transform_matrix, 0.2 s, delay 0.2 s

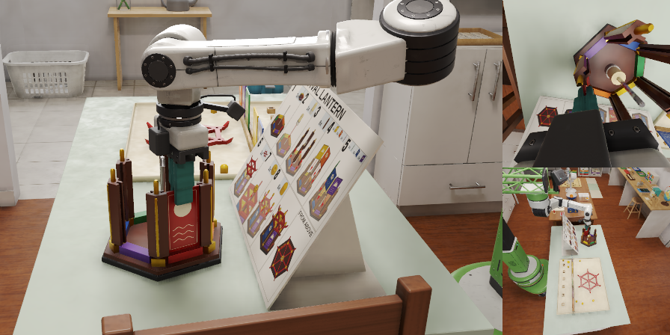R 732 206 131, 0 0 -100, 38 -92 0, 3. Base. Camera 768 1096 557, -15 -91 -39, -99 15 2
matrix: 0.925 0.381 0.001 0.732 0.381 -0.925 0.002 0.206 0.002 -0.002 -1.000 0.131; gripper: 0.003
base: 0.000 0.000 0.000

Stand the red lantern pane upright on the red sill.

matrix: 0.922 0.388 0.000 0.732 0.388 -0.922 0.001 0.207 0.001 -0.001 -1.000 0.131; gripper: 0.020
